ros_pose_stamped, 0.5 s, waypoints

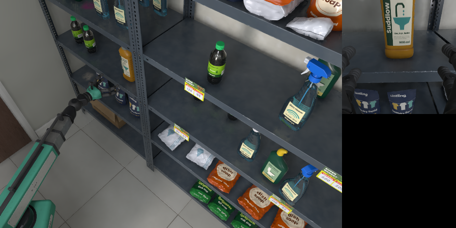R 807 -372 74, 71 -70 -6, -71 -71 0, 120, tips 19 -68 146, 18 68 147, -18 68 147, -18 -68 147. Camera -386 -660 1275, 61 -4 -79, -6 -100 1
pose: {position: {x: 0.8068, y: -0.3725, z: 0.0740}, orientation: {x: 0.673, y: -0.279, z: 0.634, w: 0.260}}
gripper: {position: 0.1200}
thumb: {thumb_x: 0.0186, thumb_y: -0.0682, thumb_z: 0.1464}
index: {index_x: 0.0184, index_y: 0.0677, index_z: 0.1466}
middle: {middle_x: -0.0184, middle_y: 0.0682, middle_z: 0.1466}
ring: {ring_x: -0.0184, ring_y: -0.0684, ring_z: 0.1467}

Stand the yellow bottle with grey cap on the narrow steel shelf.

pose: {position: {x: 0.7915, y: -0.3575, z: 0.0742}, orientation: {x: 0.674, y: -0.279, z: 0.633, w: 0.260}}
gripper: {position: 0.1199}
thumb: {thumb_x: 0.0186, thumb_y: -0.0679, thumb_z: 0.1465}
index: {index_x: 0.0184, index_y: 0.0681, index_z: 0.1465}
middle: {middle_x: -0.0184, middle_y: 0.0688, middle_z: 0.1465}
ring: {ring_x: -0.0184, ring_y: -0.0676, ring_z: 0.1467}
